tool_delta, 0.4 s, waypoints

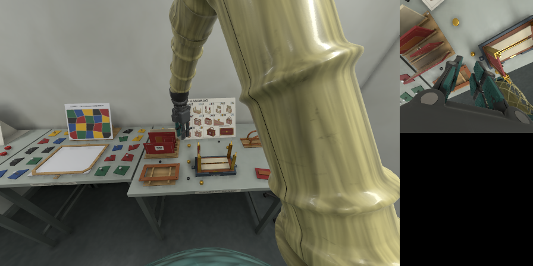R -93 439 587, 0 100 -1, 73 -1 -69, 27. Base. Camera 648, 0 60 80, 100 0 0

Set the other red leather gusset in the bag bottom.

R493408519499498549500 B500500500
